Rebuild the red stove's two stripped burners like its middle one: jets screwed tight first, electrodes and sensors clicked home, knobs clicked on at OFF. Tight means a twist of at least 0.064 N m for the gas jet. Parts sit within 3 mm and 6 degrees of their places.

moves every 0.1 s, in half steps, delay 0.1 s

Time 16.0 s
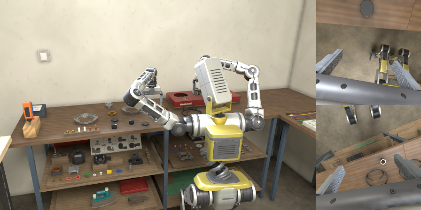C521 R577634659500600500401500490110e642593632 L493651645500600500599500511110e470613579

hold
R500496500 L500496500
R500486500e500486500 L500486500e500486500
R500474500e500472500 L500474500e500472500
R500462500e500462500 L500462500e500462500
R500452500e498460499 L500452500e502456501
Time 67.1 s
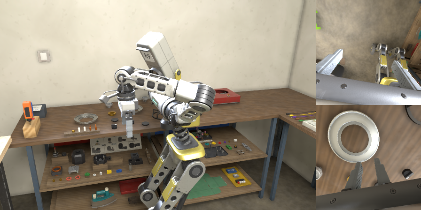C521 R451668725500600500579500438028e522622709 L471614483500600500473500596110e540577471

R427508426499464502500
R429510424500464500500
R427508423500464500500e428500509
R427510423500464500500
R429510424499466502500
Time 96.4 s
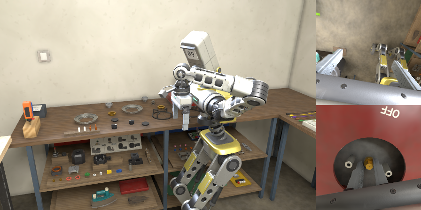C521 R555690791500600500426500432022e578629723 L525614498500600500474500597110e594577486

R498500499500438500500
R500500500500410500500e501502498
R500500500500400500500
R500500500500400500500
R500500500500400500500
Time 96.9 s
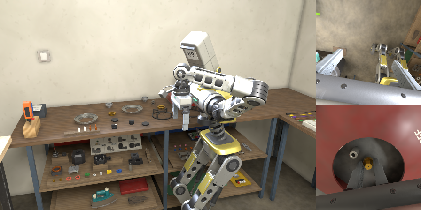C521 R555690791500600500485500401022e578629723 L525614498500600500474500597110e594577486

R500500500500398500500
R499500502500398500500e497506498
R500500500500400500500
R498500499500400500500
R500500500500400500500
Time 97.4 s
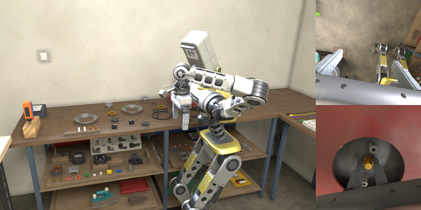C521 R555690791500600500571500430022e577629723 L525614498500600500474500597110e594576486

R500500500500400500500
R500500500500400500500
R500500500500398500500
R500500500500398500500e501502498
R500500500500400500500
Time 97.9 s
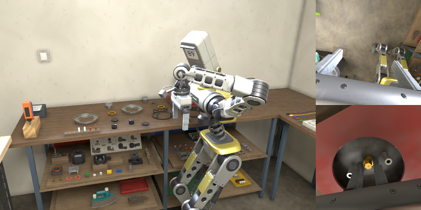C521 R555690791500600500599500517022e577627723 L525614498500600500474500597110e594576486

R502500501500400500500
R502500501500400500500
R500500500500400500500e501504498
R498500499499400502500
R500500500499400502500
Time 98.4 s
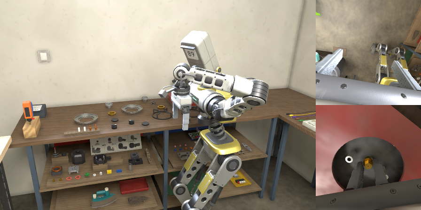C521 R555690791500600500544500590022e577628723 L525614498500600500474500597110e594577486

R500500500500398500500
R500500500500418500500
R500500500500456500500
R500500500500484500500
hold
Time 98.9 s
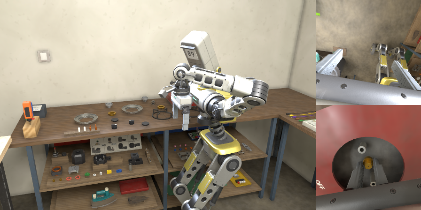C521 R555690791500600500479500598022e577627723 L525614498500600500474500597110e594577486

hold
R500500500500502500490
hold
hold
hold
R500500500500506500500
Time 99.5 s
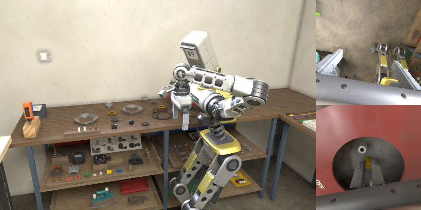C521 R555690791500600500479500598014e577627723 L525614498500600500474500597110e594577486

R500500500500544500500
R500500500500586500500e501504498
R500500500500604500500
R500500500500606500500
R500500500500608500500e501506498
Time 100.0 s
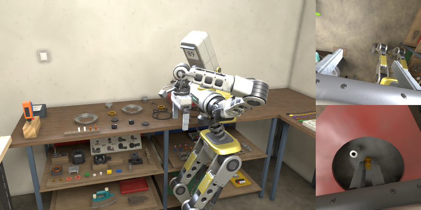C521 R555690791500600499530501595014e577627723 L525614498500600500474500597110e594577486

R500500500500608500500
R500500500500608500500
R500500500500608500500
R500500500500608500500
R500500500500606500500e501508498
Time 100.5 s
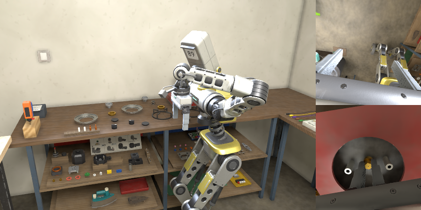C521 R555690791499600500597501525014e577628723 L525614498500600500474500597110e594577486

R500500500500606500500
R500500500500608500500
R500500500500608500500
R500500500500608500500
R500500500500608500500
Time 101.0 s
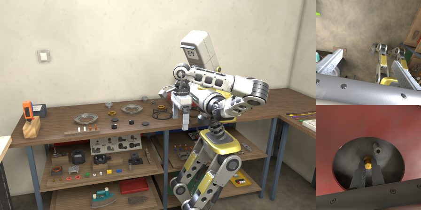C521 R555690791499600500573501432014e577628723 L525614498500600500474500597110e594576485

R500500500500600500500e500508500
R500500500500562500500
R500500500500522500500
hold
hold
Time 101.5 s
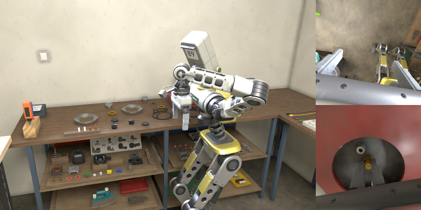C521 R555690791500600501514501401014e578629723 L525614498500600500474500597110e594577486

R500500500500526500500
R500500500500554500500
R500500500500562500500
R500500500500558500500
R500500500500538500500
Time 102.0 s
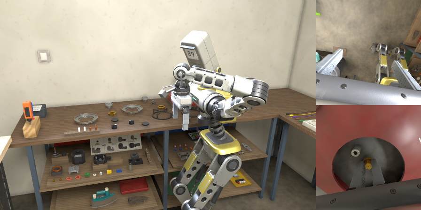C521 R555690791500600501483501401015e578629723 L525614498500600500474500597110e594577486

hold
hold
hold
R500500500500500500510
R500500500500500500508
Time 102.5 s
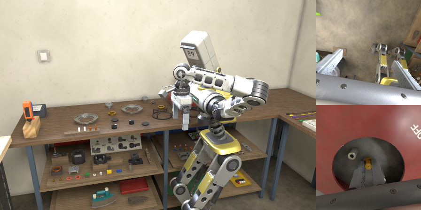C521 R555690791500600501467501406016e578629723 L525614498500600500474500597110e594577486

hold
hold
R500484500
R500460500
R501442498
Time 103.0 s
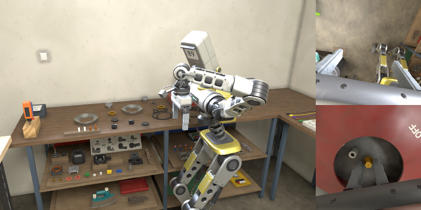C521 R555687791500600501467501406024e578628723 L525614498500600500474500597110e594577486

R500436500
R500450500
R500478500
R500496500
hold
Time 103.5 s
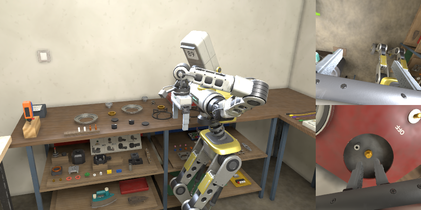C521 R555676791500600501467501406024e579622723 L525614498500600500474500597110e594577486

hold
B505500500
B516500500
B531500499
B545500499
B553500498
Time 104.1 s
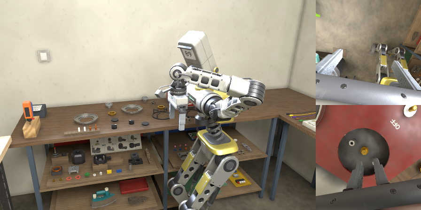C521 R549676790500600500467500406024e573622721 L519614496499600500474500597110e587577484

B554500498
B549500499
B538500499
B522500499
hold
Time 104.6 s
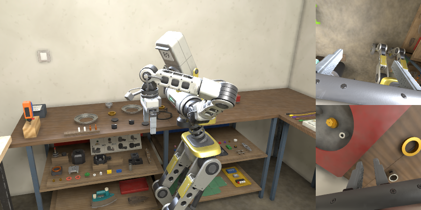C521 R523676783500600501467501406024e547622715 L491615490500600500474500597110e561577477

hold
hold
hold
hold
hold
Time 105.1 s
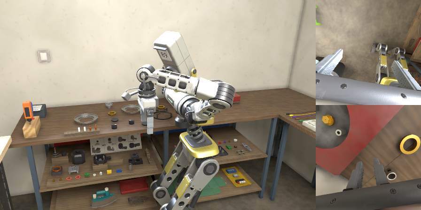C521 R522676783500600501467501406024e546622714 L490614490500600500475500597110e559577477

R482500480500492500500
R460498460500482500500
R443496441500476500500
R432498429500470500500
R427498423500468500500e517508493
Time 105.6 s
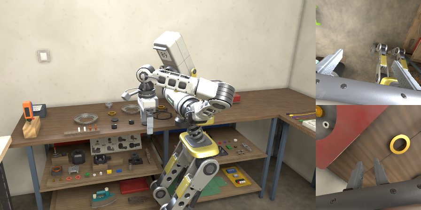C521 R515675775500600501477501403024e551622712 L490614489500600500475500597110e559577477

R425496422498468499500
R424498423497468501500
R425500422499466502500
R425498422499466502500e485504507
R426498424498468499500e472504512
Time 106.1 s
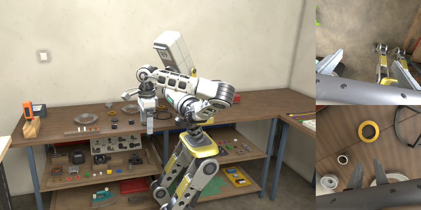C521 R494675754500600501508501400024e553622711 L490615489500600500475500597110e559576477

R424498423498468499500e469502513
R424500423499468502500e466500513
R424500423499468502500e458500515
R424500423500468500500e447496517
R424500423500468500500e438498516
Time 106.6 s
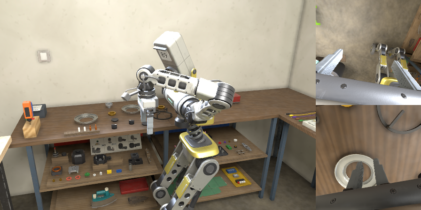C521 R474675733500600501538501407024e544622715 L490615489500600500475500597110e559577477

R425500422500468500500e432500514
R425500422499468502500e432498511
R426504424497466501500e424496508
R426504424498466499500e417496504
R424504423500468500500
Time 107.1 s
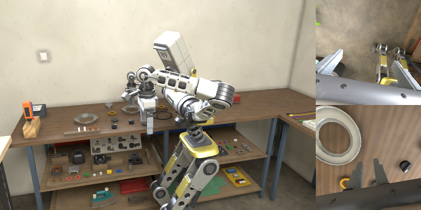C521 R453675712500600500565500424024e525622718 L490615489500600500475500597110e559577477

R424504423500468500500
R426504424499468502500
R424504423499468502500
R427504423500468500500
R425504422500468500500
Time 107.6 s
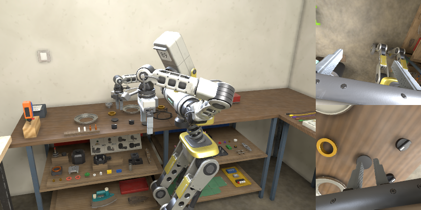C521 R432676691500600500585500447024e500620716 L490614490500600500475500597110e559577477

R424504423499468502500
R426504424499468502500e415494451 Le498500499
R426504424500468500500e417494445
R424504423502468501500e419498437
R425506422502468501500e425498429
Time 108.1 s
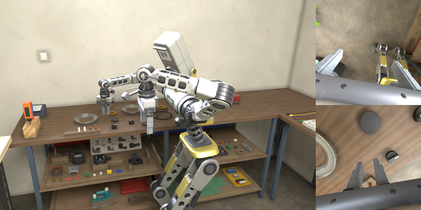C521 R412677670500600500597500475024e475619703 L490614489500600500475500597110e559577477

R426506424499466502500
R426504424499468502500
R429508427499470502500
R434510430500472500500
R447512446500476500500
